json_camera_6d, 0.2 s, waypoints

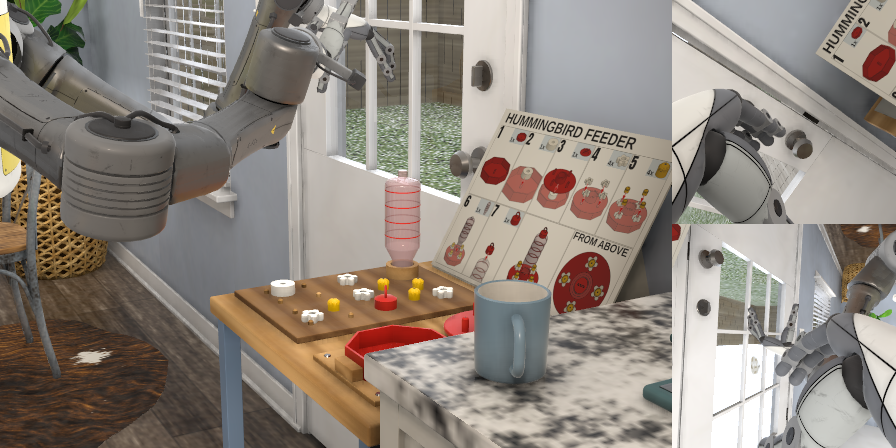R 14 -291 1414, 46 -74 49, -27 41 87, 61, tips 12 12 134, 26 89 135, 6 89 135, -11 43 71. L 35 -255 1777, 13 84 53, -96 23 -13, 104, tips 9 10 133, 25 -112 135, 6 -113 135, -11 -113 131. Base. Camera 508, -1 -97 -25
{"right": {"position": [0.014, -0.291, 1.414], "rotation": [0.843, 0.538, 0.009, -0.273, 0.413, 0.869], "gripper": 0.061, "thumb": [0.012, 0.012, 0.134], "index": [0.026, 0.089, 0.135], "middle": [0.006, 0.089, 0.135], "ring": [-0.011, 0.043, 0.071]}, "left": {"position": [0.035, -0.255, 1.777], "rotation": [0.232, 0.489, -0.841, -0.964, 0.232, -0.131], "gripper": 0.104, "thumb": [0.009, 0.010, 0.133], "index": [0.025, -0.112, 0.135], "middle": [0.006, -0.113, 0.135], "ring": [-0.011, -0.113, 0.131]}, "base": [0.000, 0.000, 0.000]}

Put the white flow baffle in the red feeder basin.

{"right": {"position": [0.059, -0.258, 1.440], "rotation": [0.289, 0.948, 0.133, -0.481, 0.024, 0.876], "gripper": 0.061, "thumb": [0.012, 0.012, 0.134], "index": [0.026, 0.089, 0.135], "middle": [0.006, 0.089, 0.135], "ring": [-0.011, 0.043, 0.071]}, "left": {"position": [0.035, -0.255, 1.777], "rotation": [0.232, 0.488, -0.841, -0.964, 0.232, -0.131], "gripper": 0.104, "thumb": [0.009, 0.010, 0.133], "index": [0.025, -0.112, 0.135], "middle": [0.006, -0.113, 0.135], "ring": [-0.011, -0.113, 0.131]}, "base": [0.000, 0.000, 0.000]}
